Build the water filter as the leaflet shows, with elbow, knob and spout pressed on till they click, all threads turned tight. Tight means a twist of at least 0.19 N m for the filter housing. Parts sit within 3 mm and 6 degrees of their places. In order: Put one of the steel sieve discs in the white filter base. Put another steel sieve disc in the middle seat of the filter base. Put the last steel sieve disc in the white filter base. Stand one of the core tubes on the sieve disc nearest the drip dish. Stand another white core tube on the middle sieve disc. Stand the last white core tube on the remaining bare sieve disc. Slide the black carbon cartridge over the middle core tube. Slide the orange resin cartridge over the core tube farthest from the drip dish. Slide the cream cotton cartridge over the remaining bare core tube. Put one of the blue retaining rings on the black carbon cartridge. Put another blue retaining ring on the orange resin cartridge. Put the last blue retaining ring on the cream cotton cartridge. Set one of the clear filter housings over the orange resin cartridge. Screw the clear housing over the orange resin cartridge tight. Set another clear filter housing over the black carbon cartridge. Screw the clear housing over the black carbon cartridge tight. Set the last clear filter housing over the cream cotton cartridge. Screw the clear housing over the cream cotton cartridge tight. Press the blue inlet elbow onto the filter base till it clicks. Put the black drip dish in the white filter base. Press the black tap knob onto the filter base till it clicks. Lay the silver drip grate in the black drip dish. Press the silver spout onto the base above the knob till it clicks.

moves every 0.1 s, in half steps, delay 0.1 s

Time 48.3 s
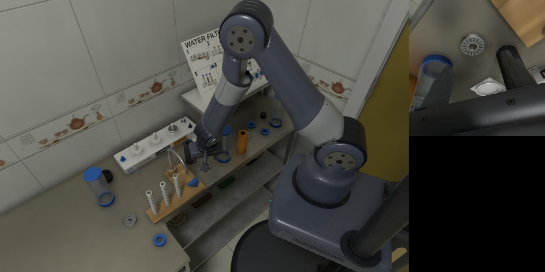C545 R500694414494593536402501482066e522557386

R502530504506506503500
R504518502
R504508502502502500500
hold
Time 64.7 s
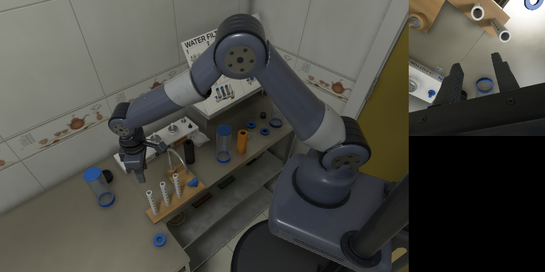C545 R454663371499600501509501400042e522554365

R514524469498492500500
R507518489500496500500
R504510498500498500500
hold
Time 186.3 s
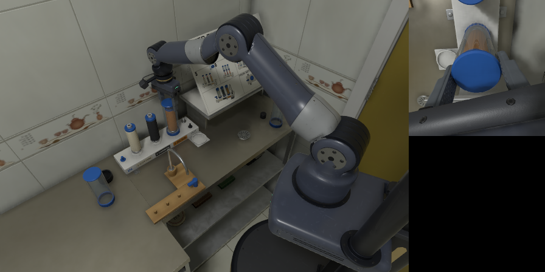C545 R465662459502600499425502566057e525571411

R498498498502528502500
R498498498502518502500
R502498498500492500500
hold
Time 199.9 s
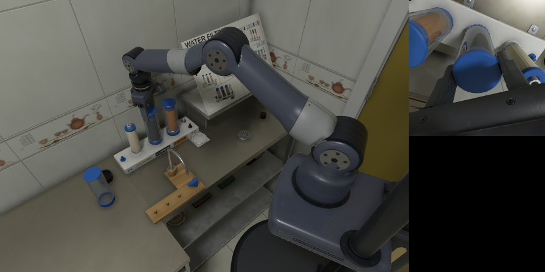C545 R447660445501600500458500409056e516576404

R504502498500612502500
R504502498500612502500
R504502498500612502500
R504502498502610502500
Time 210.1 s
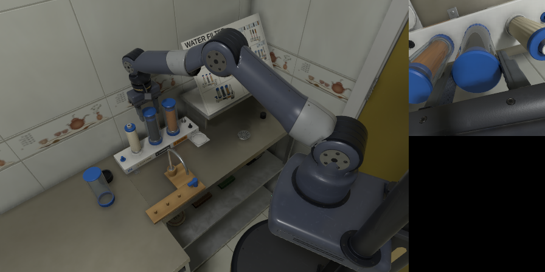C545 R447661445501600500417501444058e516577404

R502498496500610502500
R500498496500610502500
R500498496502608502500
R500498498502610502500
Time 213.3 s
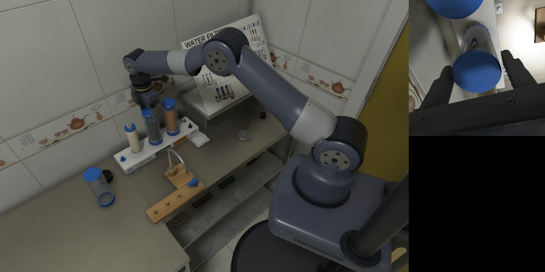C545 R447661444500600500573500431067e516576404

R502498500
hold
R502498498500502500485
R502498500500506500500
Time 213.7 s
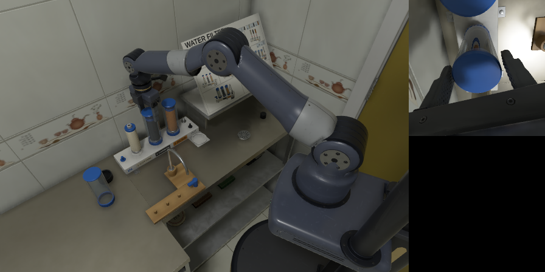C545 R447661444500600500577500436067e516576404

R502498500502514500500
R502500500500536502500
R502498498500560502500
R502498500500584500500
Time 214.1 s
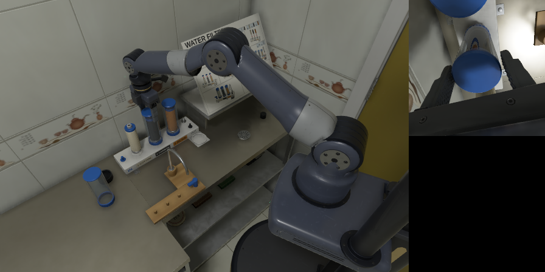C545 R447662444500600500567500426060e516576404

R502498500500600500500
R502498498500608502500
R502498498500610502500
R502498498500610502500
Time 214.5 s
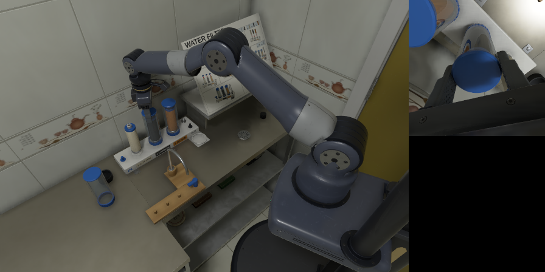C545 R447662445500600500492500400057e516576404

R502498498500610502500
R502498498500608502500
R502498498500610502500
R502498498500608502500
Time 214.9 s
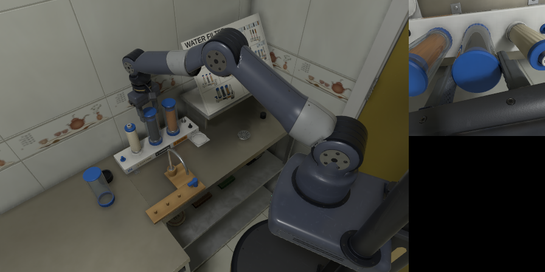C545 R447662445501600501428501431057e516576404

R502498498500608502500
R502498496500608502500
R500498496500610504500
R500498496500612504500
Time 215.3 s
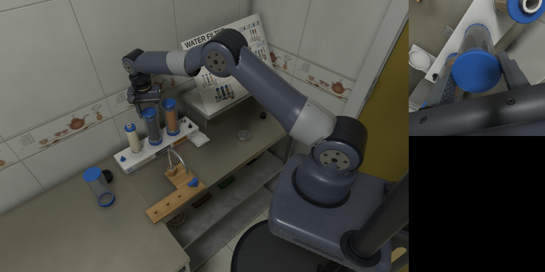C545 R447662445502600500401502516057e515577404

R500498498500610504500
R500498498502610504500
R500498498502608504500
R500498498502592504500
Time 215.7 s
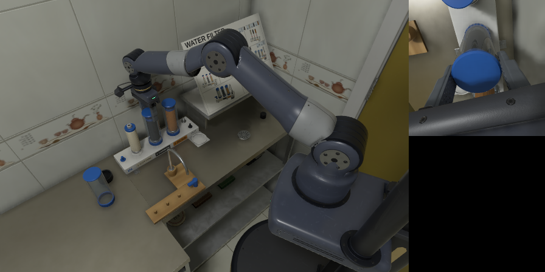C545 R447662445501600499446502584057e516577404

R500498498502574502510
R500498498502542502509
R500498498502508502500
R500498500502474500500
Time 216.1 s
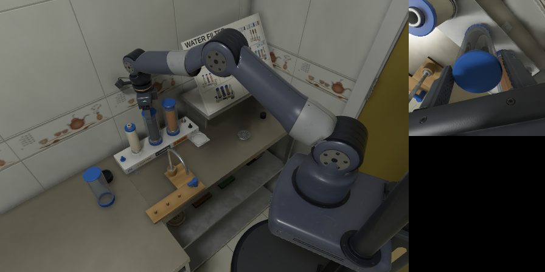C545 R447662444500600499487501599066e516576404

R502498500502448500500
R502500500500422500500
R502498500500400500500
R502498500500392500500
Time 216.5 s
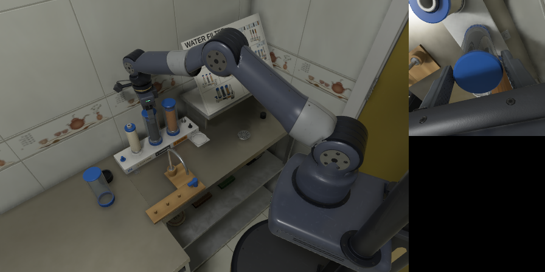C545 R447662444500600500452501588066e516576404

R502498500500390500500
R502498500500390500500
R502498500500390500500
R502498500500390500500
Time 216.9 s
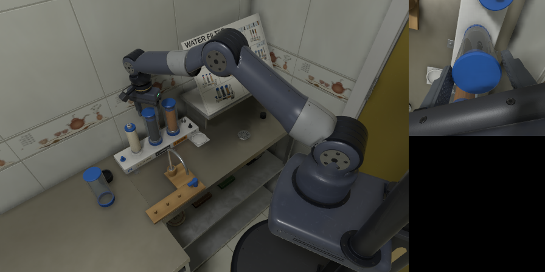C545 R447662444500600500401500514066e516576404

R502498500500392500500
R502500500502390500500
R502500500502392500500
R502498498500390498500
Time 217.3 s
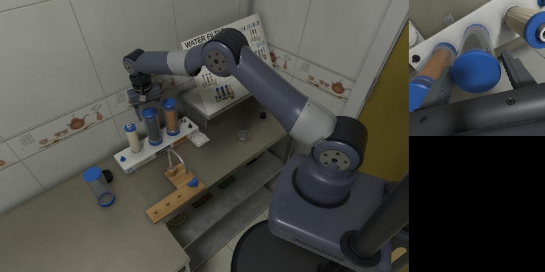C545 R447662445500600500423500436066e516576404

R502498498500392498500
R502498500500392500500
R502498500500392500500
R502498500502390500500
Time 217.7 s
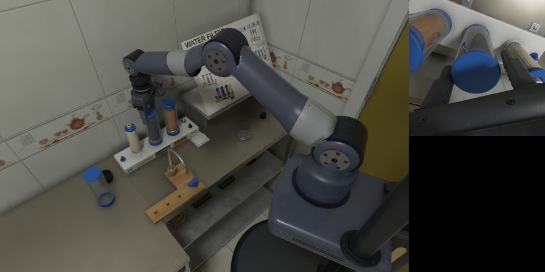C545 R447662444500600500495500400066e516576404

R502498500502392500500
R502498498500390498500
R502498498500392498500
R502498500500412500500
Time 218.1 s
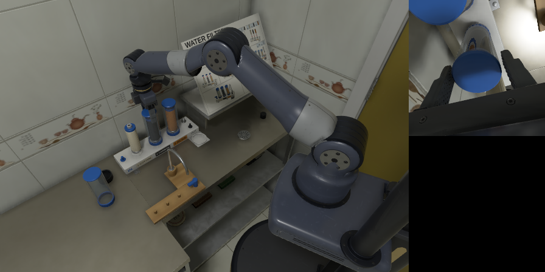C545 R447662444500600500562500422066e516576404

R502498500500436500500
R502498500500464500500
hold
hold
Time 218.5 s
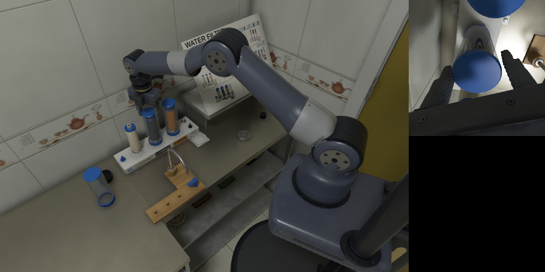C545 R447662444500600500592500462066e516576404

hold
R502498500500504500485
R502498500500516500500
R502500498500550500500
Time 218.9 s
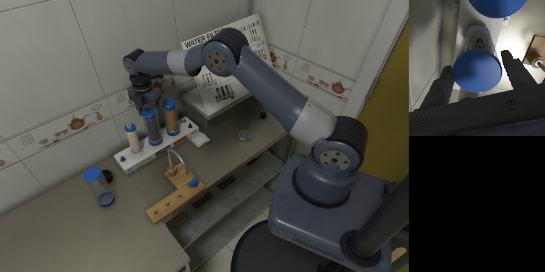C545 R447662445500600500590500457066e516576404

R502500498500586502500
R502498500500602502500
R504498500500608500500
R504500500500610500500
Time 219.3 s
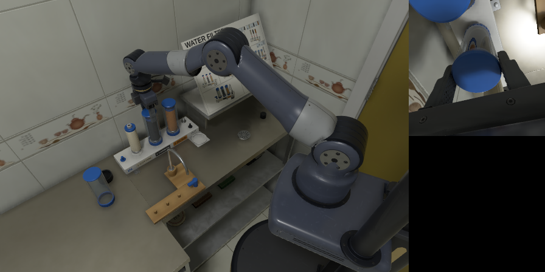C545 R447662444500600500539500408057e516576404

R504500498500608500500
R504500498500608500500
R504500498500608502500
R504500498500610502500
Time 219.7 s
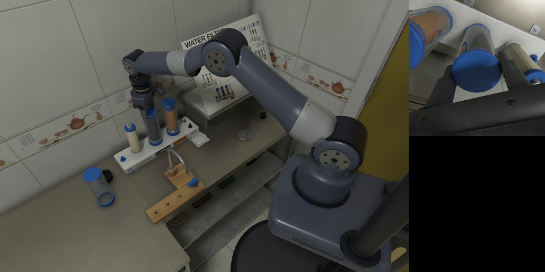C545 R447662445501600501468501405057e516576404

R504500497498610502500
R502500496498608502500
R502500496498600502500
R502500496498574502500
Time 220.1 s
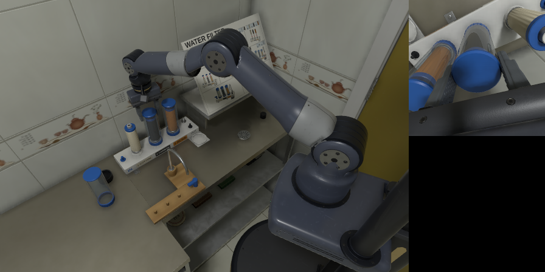C545 R447662445501600501409501458057e515577404

R502500496500550502500
R502500496500538502500
R500498496500536502500
R500498496500538504500
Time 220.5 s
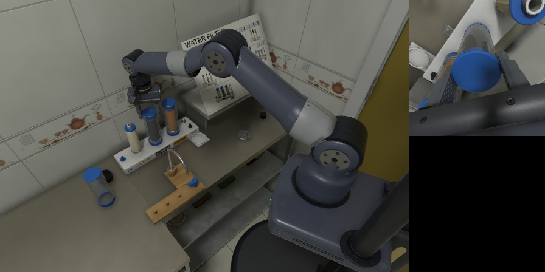C545 R447662445502600500400502499057e515577404

R500500496500538504500
R500500496500536504500
R500500496500536504500
R500500496500538504500
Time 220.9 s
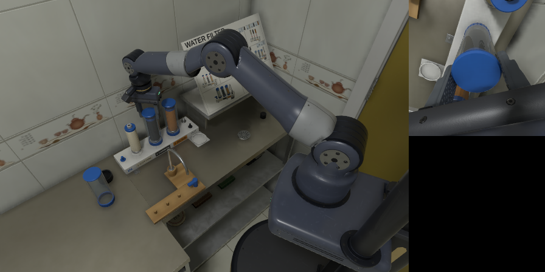C545 R447662445502600500404502528057e515577404

R500498496500538504500
R500498496500538504500
R500500496500538504500
R500500496502536504500
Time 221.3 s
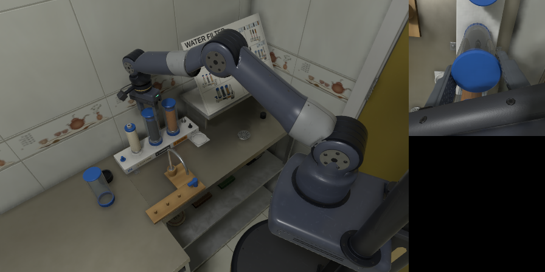C545 R447662445502600499414502551057e515577404

R498500496502538504500
R498500496502538502500
R498498496502538502500
R498498496502536502500
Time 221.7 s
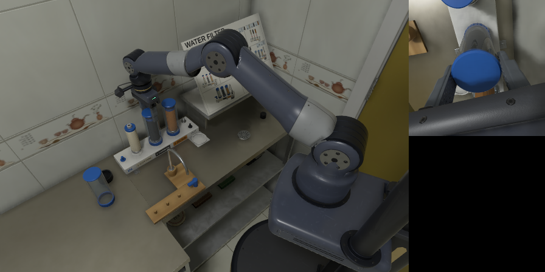C545 R448662445501600499435502576057e515577404

R498498498502536502500
R498500498502538502500
R498500498502538502500
R498498498502538502500
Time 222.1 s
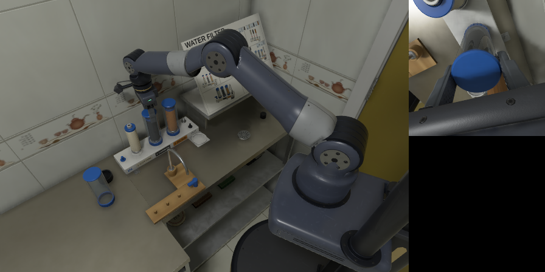C545 R448662445501600499459502591057e515577404

R498498498502536502500
R498498498502536502500
R498498498502534502500
R498498498502520502500
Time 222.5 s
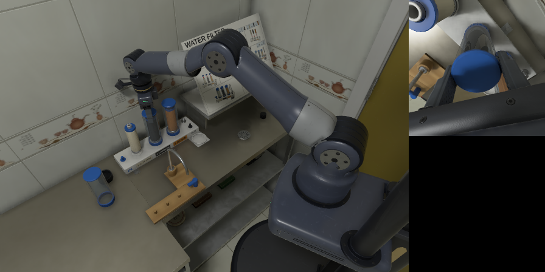C545 R448662445501600498484502599057e516577404

hold
R502498500500496500500
hold
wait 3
R502498498500498500510
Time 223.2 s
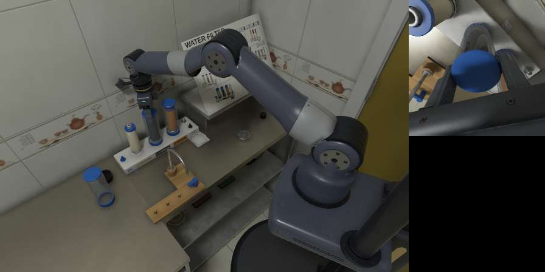C545 R448662445501600498486502599057e516577404

hold
hold
R502498500500498500500
R502488500
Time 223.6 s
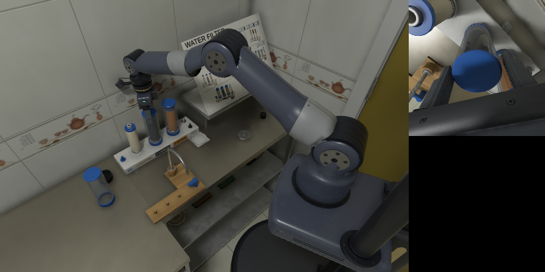C545 R448662445501600498485502599067e516577404

R502472500
R500458500500498500500
R498454498500494500500
R495456487500486500500
